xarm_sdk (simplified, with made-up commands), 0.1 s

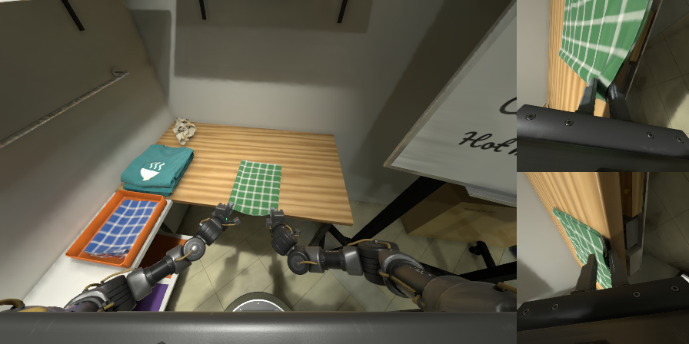R 527 -67 22, 85 13 -52, -53 7 -85, 19. L 553 133 22, 81 -25 -53, -53 7 -85, 19. Base. Head 0 49. Camera 128 0 768, 66 0 -75, 0 -100 0
right.set_servo_cartesian([527.0, -66.8, 21.8, -121.4, 7.2, -85.9])
right.set_gripper_position(150)
left.set_servo_cartesian([553.1, 133.0, 21.9, -121.8, -4.3, -104.6])
left.set_gripper_position(150)
base.move(0.0, 0.0, 0.0)
head.move(0.0, 48.8)

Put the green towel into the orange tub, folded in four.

right.set_servo_cartesian([526.2, -66.5, 23.6, -121.3, 7.2, -85.8])
right.set_gripper_position(101)
left.set_servo_cartesian([552.8, 132.8, 24.2, -121.8, -4.3, -104.6])
left.set_gripper_position(100)
base.move(0.1, 0.0, 0.0)
